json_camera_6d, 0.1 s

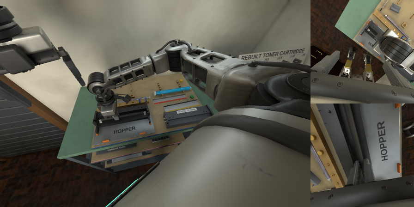R -193 63 515, 0 63 78, 21 76 -61, 11. L -251 -33 259, 0 63 78, 79 -48 38, 110. Base. Head -38 51. Camera 498, 0 -63 -78
{"right": {"position": [-0.193, 0.063, 0.515], "rotation": [0.978, -0.166, 0.129, 0.210, 0.762, -0.613], "gripper": 0.011}, "left": {"position": [-0.251, -0.033, 0.259], "rotation": [-0.610, -0.617, 0.496, 0.792, -0.476, 0.382], "gripper": 0.110}, "base": [0.000, 0.000, 0.000], "head": [-0.656, 0.894]}

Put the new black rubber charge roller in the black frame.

{"right": {"position": [-0.193, 0.066, 0.519], "rotation": [0.978, -0.166, 0.129, 0.210, 0.762, -0.612], "gripper": 0.000}, "left": {"position": [-0.251, -0.033, 0.259], "rotation": [-0.610, -0.618, 0.496, 0.792, -0.476, 0.382], "gripper": 0.110}, "base": [0.000, 0.000, 0.000], "head": [-0.655, 0.894]}
